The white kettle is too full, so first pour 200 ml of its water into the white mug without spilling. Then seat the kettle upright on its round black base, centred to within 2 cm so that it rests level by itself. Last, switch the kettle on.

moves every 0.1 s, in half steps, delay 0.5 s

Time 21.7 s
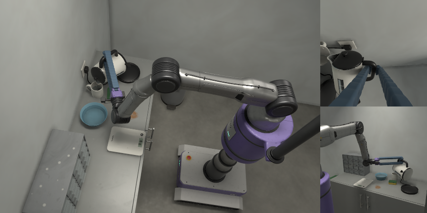C558 R453812524472495596517401500022e530719421

hold
hold
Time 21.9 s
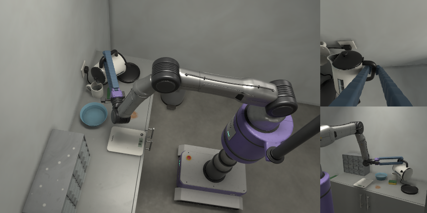C558 R453812524472495596517401500022e530719421

hold
hold
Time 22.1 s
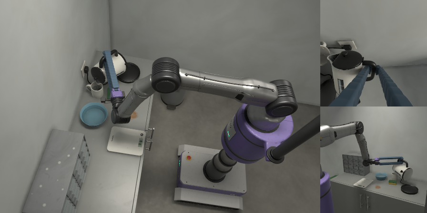C558 R453812524472495596517401500022e530719421

hold
hold
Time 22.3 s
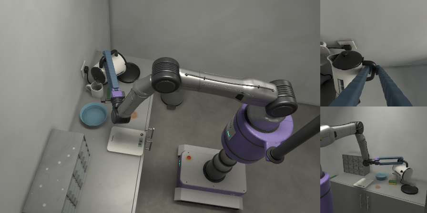C558 R453812524472495596517401500022e530719421

hold
hold
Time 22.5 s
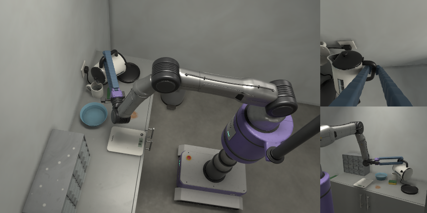C558 R453812524472495596517401500022e530719421

hold
hold
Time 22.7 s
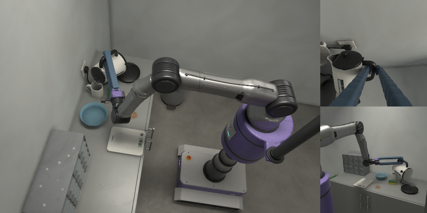C558 R453812524472495596517401500022e530719421

hold
hold
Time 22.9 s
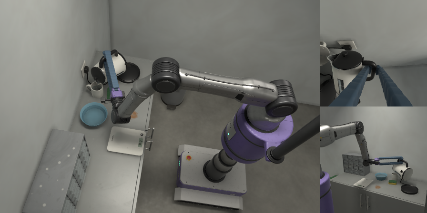C558 R453812524472495596517401500022e530719421

hold
hold
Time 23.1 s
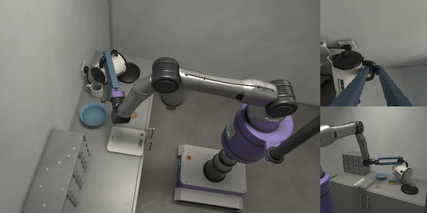C558 R453812524472495596517401500022e530719421

hold
hold
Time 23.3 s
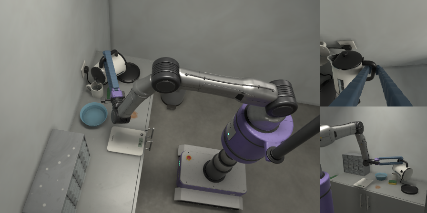C558 R453812524472495596517401500022e530719421

hold
hold
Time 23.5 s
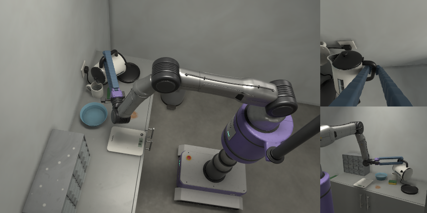C558 R453812524472495596517401500022e530719421

hold
hold
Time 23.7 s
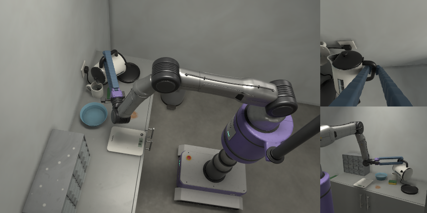C558 R453812524472495596517401500022e530719421

R517502517492500507500
R529514534480500516500
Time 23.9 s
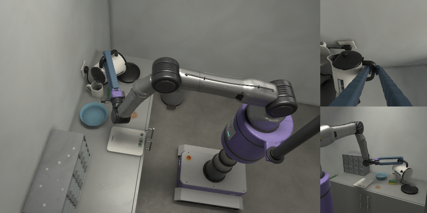C558 R453812524472495596517401500022e530719421

R535510543476500517500
R533500539478504514500
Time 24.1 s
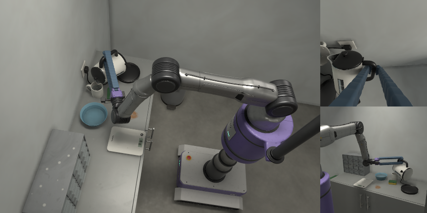C558 R453812524472495596517401500022e530719421

R527494533481504511500
R522488526485504512500
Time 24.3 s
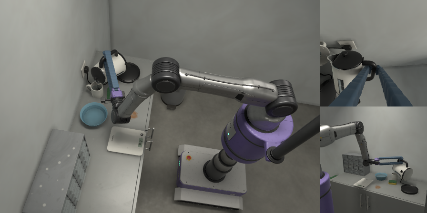C558 R454813525472497596520402503022e530718422

R520488520489502510500
R516488515490502508500
